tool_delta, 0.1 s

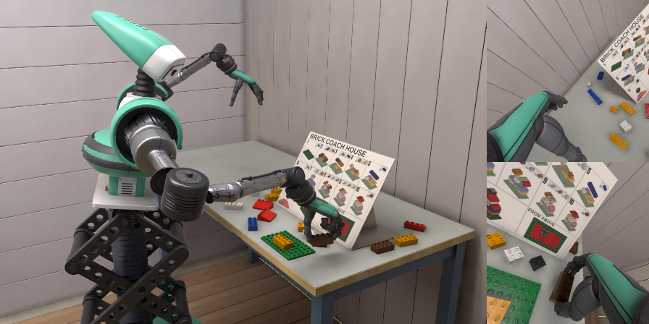R 215 594 1196, 1 100 0, 96 -1 28, 58, tips 15 10 124, 24 83 125, 7 83 126, -10 41 57, -22 41 51. L 7 313 1802, 0 100 0, -97 0 -23, 96, tips 15 12 123, 21 -106 124, 4 -106 125, -13 -107 122, -28 -104 102. Base. Camera 1426, 0 30 96, 100 1 0

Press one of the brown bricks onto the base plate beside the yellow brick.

R531466495501501486485t502530495i499485498m499483496r500501500l500501499 L500500500 B500500500
